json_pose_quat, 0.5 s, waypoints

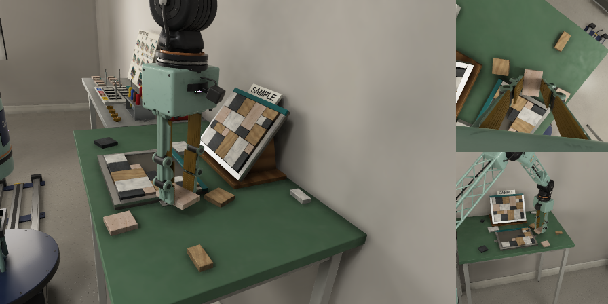R 510 -749 66, 0 -1 -100, -91 -41 1, 50. Base. Camera 309 -1283 384, 46 80 -38, 88 -47 8
{"arm": {"position": [0.510, -0.749, 0.066], "rotation": [0.003, 0.839, -0.544, 0.000], "gripper": 0.050}, "base": [0.000, 0.000, 0.000]}

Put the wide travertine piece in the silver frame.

{"arm": {"position": [0.531, -0.673, 0.066], "rotation": [0.000, 0.959, -0.285, 0.002], "gripper": 0.046}}
